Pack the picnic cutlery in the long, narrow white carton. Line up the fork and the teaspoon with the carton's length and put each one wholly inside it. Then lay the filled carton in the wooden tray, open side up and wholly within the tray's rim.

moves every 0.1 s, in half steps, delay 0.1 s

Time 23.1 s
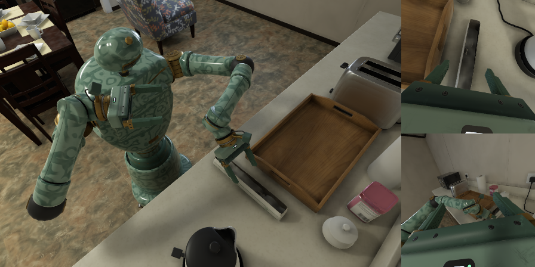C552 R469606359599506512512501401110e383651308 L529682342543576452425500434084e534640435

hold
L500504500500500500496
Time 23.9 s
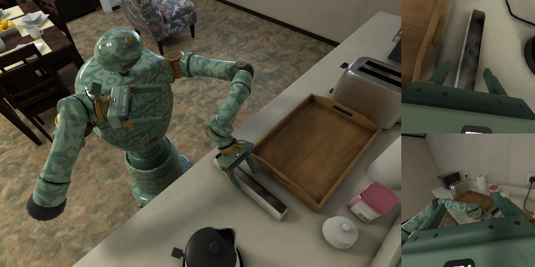C552 R469606358599506512512501401110e383651308 L531693339543577453426500433076e534647433

L503514498
hold
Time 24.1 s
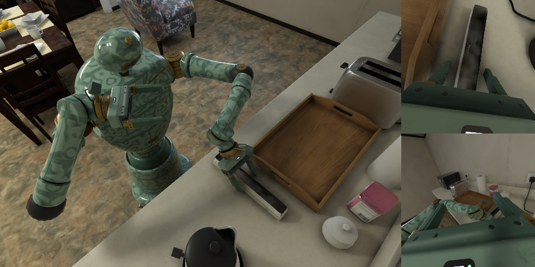C552 R469606358599506512512501401110e383651308 L532696339543577453426500432076e534648432

hold
hold
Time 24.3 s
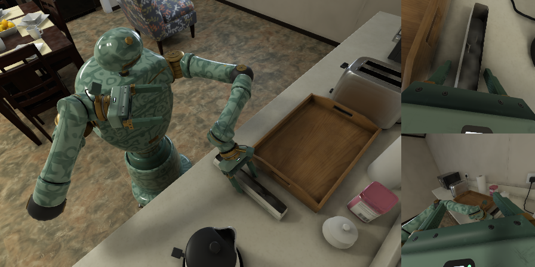C552 R469606359599506512512501401110e383651308 L532696338543577453426500433076e534648432

L498498501500500500497
hold
L498498501500500500497
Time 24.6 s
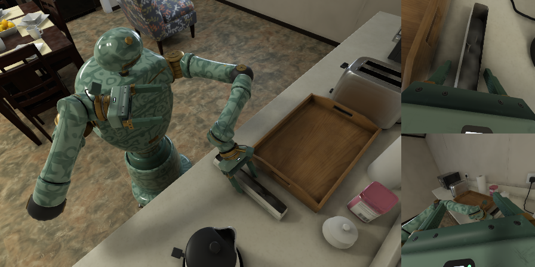C552 R469606359599506512512501401110e383651308 L532696338543577453426500432073e534648432

hold
L498500501500500500497
